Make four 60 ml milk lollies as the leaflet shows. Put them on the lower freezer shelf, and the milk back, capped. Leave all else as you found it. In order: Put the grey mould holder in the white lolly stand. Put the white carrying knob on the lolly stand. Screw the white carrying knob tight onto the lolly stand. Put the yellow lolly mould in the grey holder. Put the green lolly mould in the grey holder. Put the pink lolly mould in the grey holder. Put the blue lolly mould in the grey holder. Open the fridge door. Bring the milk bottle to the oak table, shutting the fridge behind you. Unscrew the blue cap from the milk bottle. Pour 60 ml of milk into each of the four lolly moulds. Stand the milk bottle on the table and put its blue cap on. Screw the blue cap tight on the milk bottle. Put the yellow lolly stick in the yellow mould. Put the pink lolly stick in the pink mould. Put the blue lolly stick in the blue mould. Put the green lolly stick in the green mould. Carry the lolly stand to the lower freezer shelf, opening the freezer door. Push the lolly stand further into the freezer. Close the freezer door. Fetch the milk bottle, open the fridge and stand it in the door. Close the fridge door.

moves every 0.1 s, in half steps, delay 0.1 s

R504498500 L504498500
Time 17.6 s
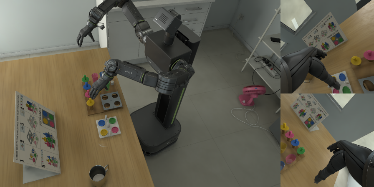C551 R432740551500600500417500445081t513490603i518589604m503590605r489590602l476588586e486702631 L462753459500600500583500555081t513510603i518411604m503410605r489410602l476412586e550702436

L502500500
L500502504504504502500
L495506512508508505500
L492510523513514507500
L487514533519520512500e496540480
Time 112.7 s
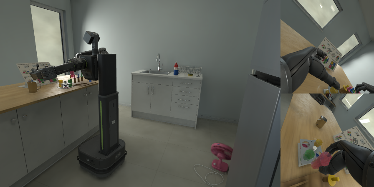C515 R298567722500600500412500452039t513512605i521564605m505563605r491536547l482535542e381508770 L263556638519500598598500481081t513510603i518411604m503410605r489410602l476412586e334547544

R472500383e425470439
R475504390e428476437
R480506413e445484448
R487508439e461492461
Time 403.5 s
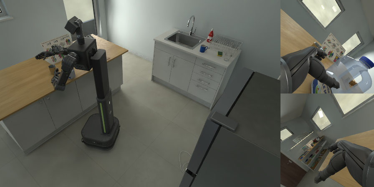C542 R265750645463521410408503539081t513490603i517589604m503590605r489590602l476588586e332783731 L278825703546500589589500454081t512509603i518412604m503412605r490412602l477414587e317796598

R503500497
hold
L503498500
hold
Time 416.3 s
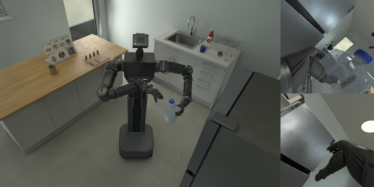C542 R548732492554553435534415459080t513493604i517585606m503586605r490587603l476586587e444747516 L589792526406500466466500594061t513498605i517424606m502424605r488424602l476424591e623761629

B509535572
B509532567
B508529561
B507525553
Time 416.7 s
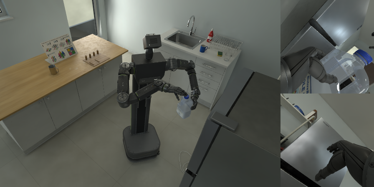C542 R594732504568553450543415469080t513493604i517585605m503586605r490587603l476586587e489747500 L625792546417500444444500583061t513498605i517424606m502424605r488424602l476424591e633760657

B506520544
B505515533
B503510521
B501505510
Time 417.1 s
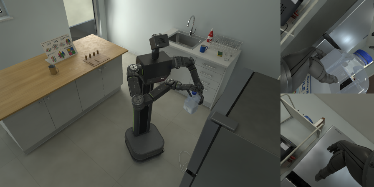C542 R614732512574553458546415474080t513493604i517585605m503586605r490587603l476586587e506747498 L639792558424500435435499576061t513498605i517424606m502424605r488424602l476424591e635760667

hold
hold
hold
hold
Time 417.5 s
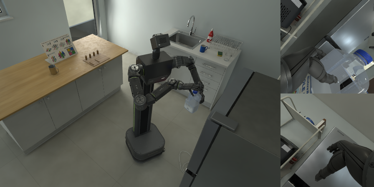C542 R615732514575553460547415475080t513493604i517585605m503586605r490587603l476586587e509747498 L641792560425500434434500575061t513498605i517424606m502424605r488424602l476424591e635760669

hold
hold
Lr500506501l500503501
hold
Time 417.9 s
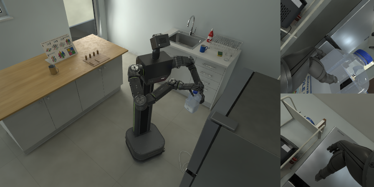C542 R616732514575553460547415475080t513493604i517585605m503586605r490587603l476586587e509747498 L641792560425500434434499575061t513498605i517424606m502424605r488424602l476424591e635760669

hold
hold
hold
Lr500505500
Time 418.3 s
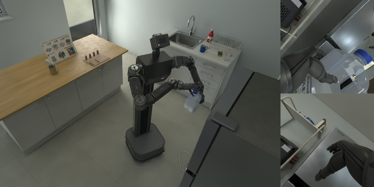C542 R616732514575553460547415475080t513493604i517585605m503586605r490587603l476586587e509747498 L641792560425500434434500575061t513498605i517424606m502424605r488424603l476424592e635760669

R496500502 L496496502
R493504502e500508500 L496502502e501506498
R493514502e500518500 L496512502e501516498
R494526501e503528500 L496524502e503528500
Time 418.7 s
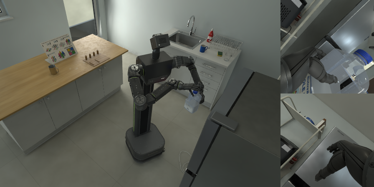C542 R616733514575553460547415475080t513493604i517585605m503586605r490587603l476586587e509748498 L641792560425500434434499575061t513498605i517424606m502424605r488424603l476424592e635762669

R496538502e503540500 L496534502e503538500
R496550502e502550501 L497544500e504546498
R496558502e500558503 L497554500e503552497
R496558502e499558502 L496556502e503554497
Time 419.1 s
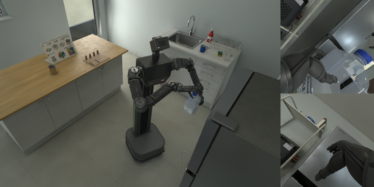C542 R616739514575553460547415475080t513493604i517585605m503586605r490587603l476586587e509754498 L641799560425500434434499575061t513498605i517424606m502424605r488424603l476424592e635767669

R496556502e502556501 L496552502e503554497
R496552502e502554501 L494548501e503552500
R495554503e502556501 L494550501e503552497
R496550502e500552500 L496548502e504548498
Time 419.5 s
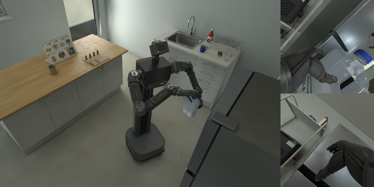C542 R616749514575553460547415475080t513493604i517585605m503586605r490587603l476586587e509764498 L641809560425500434434500575061t513498605i517424606m502424605r488424603l476424592e635777669

R496546502e500548500 L496544502e503546500
R494544501e501546498 L496540502e503544500
R494546501e500550500 L496542502e503546500
R494550501e500552500 L496546502e504548498
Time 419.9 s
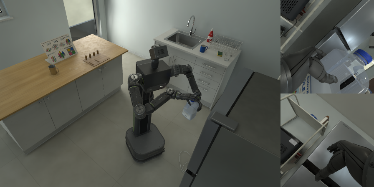C542 R616758514575553460547415475080t513493604i517585605m503586605r490587603l476586587e509773498 L641818560425500434434500575061t513498605i517424606m502424605r488424603l476424592e635786669

R496548502e502552501 L497546500e504548498
R496546502e503548500 L497542500e503546500
R496546502e503548500 L497542500e503548500
R495552503e502552501 L496548502e503550500
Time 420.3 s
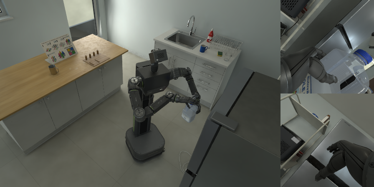C542 R616767514575553460547415475080t513493604i517585605m503586605r490587603l476586587e509782498 L641827560425500434434499575061t513498605i517424606m502424605r488424603l476424592e635795668

R495552503e502554501 L496548502e503550500
R496552502e502554501 L496548502e501550498
R496546502e502550501 L496544502e503548500
R496548502e502550501 L496546502e503548500
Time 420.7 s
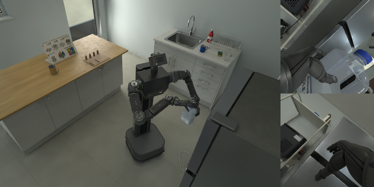C542 R616777514575553460547415475080t513493604i517585605m503586605r490587603l476586587e509791498 L641836560425500434434500575061t513498605i517424606m502424605r488424603l476424592e635804668

R496548502e501550498 L497546500e503548500
R496548502e500550500 L497546500e504548498
R496544502e501546498 L497540500e503546500
R496536502e504542498 L496534502e503540503
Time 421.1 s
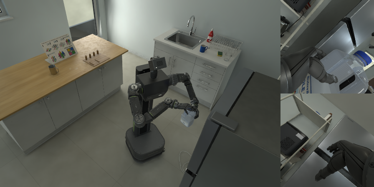C542 R616785514575553460547415475080t513493604i517585605m503586605r490587603l476586587e509800498 L641845560425500434434499575062t514498605i517424606m502424605r488424603l476424592e635813668

R496526502e504532498 L496522502e503530503
R496514502 L496510502t507458491r501505500l501503501
hold
hold
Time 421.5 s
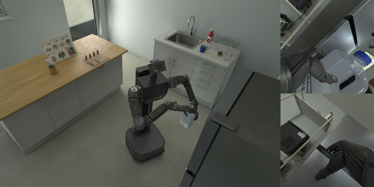C542 R616791514575553460547415475080t513493604i517585605m503586605r490587603l476586587e509806498 L641851560425500434434499575062t513498605i517424606m502424605r488423602l476424591e635820669

R505500491 L494508498
R516500477 L489520491
R535500454 L484540482
R552500436e523492503 L479552478
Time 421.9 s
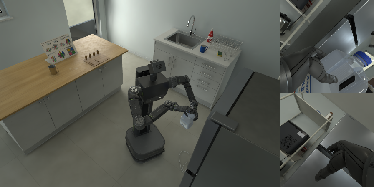C542 R617791512575553460547415475080t513493604i517585605m503586605r490587603l476586587e510806498 L640852560425500434434500575062t513498605i517424606m502424605r488423602l477424591e635821668

R564500421e530488504 L481550479500500500500
R569500414e536486506 L484538485l499503501
R569498414e544486510 L489520491
R567498418498502499500e548488513
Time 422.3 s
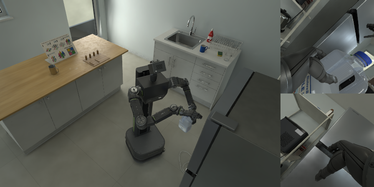C542 R630792497574553460547415475080t513493604i517585605m503586605r490587603l476586587e516804499 L637862556425500434434500575062t513498605i517424606m502424605r488423602l476424591e634829663

R559498427e550488515 L494498501
R551498441e549490516
R542498454e541492516
R536496465e539492516
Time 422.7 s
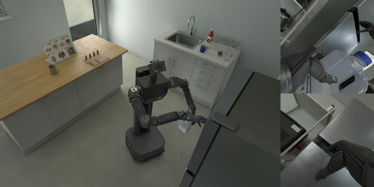C542 R640792486574553459547415475080t513493604i517585605m503586605r490587603l476586587e522802501 L637863555425500434434500575062t513498605i517424606m502424605r488423602l476424591e633830663

R532496470e539490516
R531496474
R529498474
R525498479t500501500i500499500m500499500r500498500l500499501
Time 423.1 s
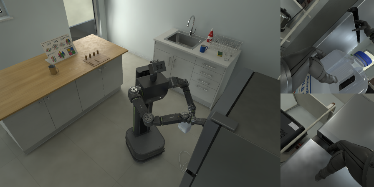C542 R647792480574553459547415475080t513493604i517585605m503586605r490587603l476586587e529800503 L637863555425500434434500575062t513498605i517424606m502424605r488423602l476424591e633830663

R517498483502500501500t500505501
R510498490505500504500t500502500m500498500r500499500
R503500497507500508500t500503501i500499500m500499500r500497500l500498501
R499502502507502511500t500512501i500494501m500496500r500495500l501496502
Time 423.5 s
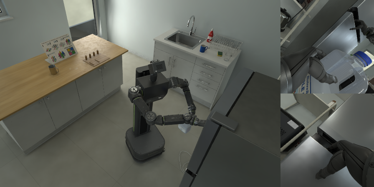C542 R652792476574555460548416474075t513496605i517584606m503585605r490585602l476584588e534797506 L637863555425500434434500575062t513498605i517424606m502424605r488423602l476424591e633830663

R496504502507502513500t500503500i500496500m500495500r500497500l501498501
R496504502507500513500t500504500i500498500m500498500r500497500l500497501
R496504502507500513500t500515500i500492501m500495500r500497500l500497501
R494504501507500513500t500499499i500498499r500496500
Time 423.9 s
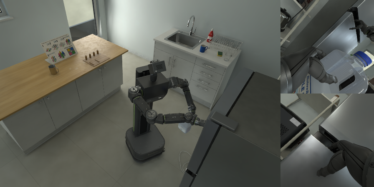C542 R652793476569561462553421470065t513502606i517580606m504581605r490581602l477581589e534793505 L637863555425500434434500575062t513498605i517424606m502424605r488423602l476424591e633830663

R494502501506500512500t500495499i500502499m500499500r500497500l500498501
R496504502504500508500t500501500i500497500m500499500r500497500l500498501
Rt501516500i500491502m500496500
R496500502502500501500t501519499i500489501
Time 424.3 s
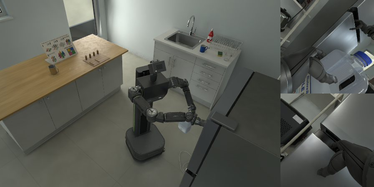C542 R652794476565567464559426468059t513507606i517579605m504577605r490576602l477578591e534789505 L637863555425500434434500575062t513498605i517424606m502424605r488423602l476424591e633830663

Rt501514498i500487501m500494500r500498500l500498501
Rt499484499i500498499m500502500r500502500l500501500
hold
hold
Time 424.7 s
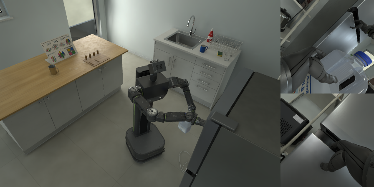C542 R652794476564568465559427467043t514519605i517577605m504573605r490575602l476577591e534788505 L637863555425500434434500575062t513498605i517424606m502424605r488423602l476424591e633830663

R495500503
R492500507i501497501
R487500510
R483502512i500495501
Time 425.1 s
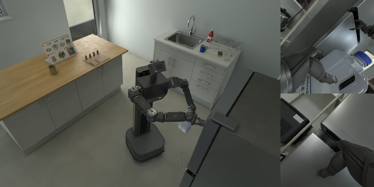C542 R652794476564568465560427467063t512502605i518579605m504576605r490577602l477579590e534788505 L637863555425500434434500575062t513498605i517424606m502424605r488423602l476424591e633830663

R479502516
R476502520500498500500i500491501l501498501
R471500523500496500500i500489502l501496501e477498487 Lm502512498l498503501
R463498527498494499500i501485502l501495502
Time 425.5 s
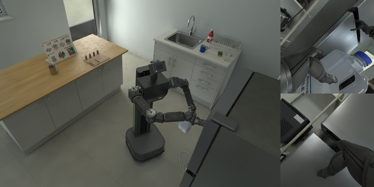C542 R650795478564569465560427467067t512502605i517586603m504578605r490579602l476582589e531788503 L637863555425500434434500575062t513498605i517424606m502424605r488423602l476424591e633829664

R445494536498490499500i501482503r500497500l501495502
R427492546500486497500i501479503m500497500r500496500l501494503
R410492551500482497500i501478502m500497500r500496500
R404498549500480497500i500483501m500499500r500499500l500495502
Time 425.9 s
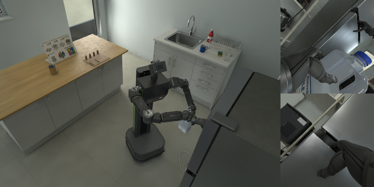C542 R643794482565569468562428470064t512502605i518580605m503577605r489577602l477580590e524788500 L637863555425500434434500575062t513498605i517424606m502424605r488423602l476424591e633829664

R397504545500478500500l499500500e393502473
R385504546500478500500i500495500m500501500r500501500l499502499e382496477
R373500546500476500500i500507500
R368498542500476500500i500511500
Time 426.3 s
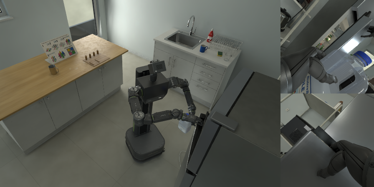C542 R625794490569568476564427478055t512502605i518564606m503576605r489576602l477576591e505789495 L637863555425500434434500575062t513498605i517424606m502424605r488423602l476424592e633830663

R365496537500476500500i499511499l500502499
R364498529500476500500l500503499
R364498522502476501500i500502500
R363500513502476501500 Ll500503501
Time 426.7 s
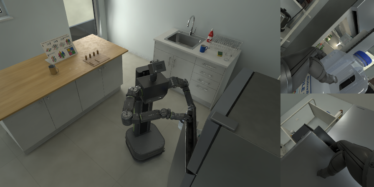C542 R603794497572568485567427487062t513502605i517576605m503577605r489577602l477576591e481787495 L637863555425500434434500575062t513498605i517424606m502424605r488423602l476424592e633830663

R363498507502476501500l500501500
R364498500500476500500
R363496492501476498500l500498501e392400583
R360494485501478498500i500499500e408418585
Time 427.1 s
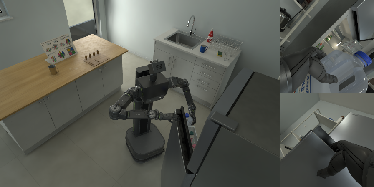C542 R577794498573569496569427498063t513502604i518578606m503577605r489577602l477580590e453774508 L637863555425500434434500575062t513498605i517424606m502424605r488423602l476424591e634830663

R361494478503478500500e417456580
R363498472502476501500e429500566
R368502466502476504500e436534554
R371504460502476504500e450554539
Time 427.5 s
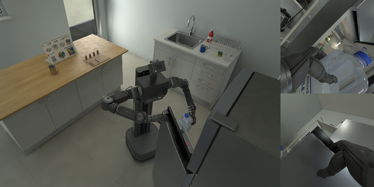C542 R553793494574567506567426507063t512502604i518577606m503577605r489578602l477578591e438772520 L637863555425500434434500575062t513498605i517424606m502424605r488423602l476424591e634830663

R379504456502478504500e466552526
R387504455500480503500r500498500e480542515
R403502458500482503500e491530505
R421502462500486503500e498520499
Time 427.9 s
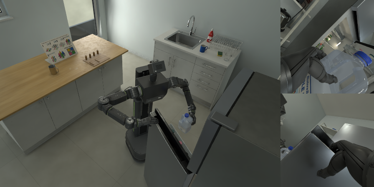C542 R535793487572567515566426514063t512502604i518577606m503577605r489578602l477578591e434779524 L637863555425500434434500575062t513498605i517424606m502424605r488423602l476424591e634830663

R443502472500490503500e502512494
R461500481500492503500
R479500494r500501500
R492500501
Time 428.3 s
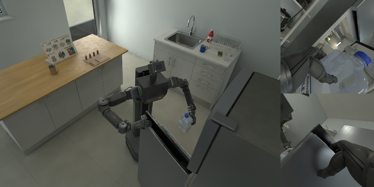C542 R524793481571568520565426518061t512502604i517575606m503577605r489577602l477578591e433782524 L636863555425500434434500575062t513498605i517424606m502424605r488423602l476424591e634829663

Ri501503499
hold
hold
hold
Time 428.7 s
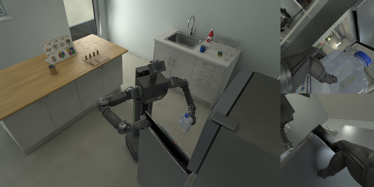C542 R523794481570568520566427519063t512502604i518577605m503577605r489577602l477578591e434782524 L637863555425500434434500575062t513498605i517424606m502424605r488423602l476424591e634829663

hold
R499500502i500500501
R502500501
Ri499499500
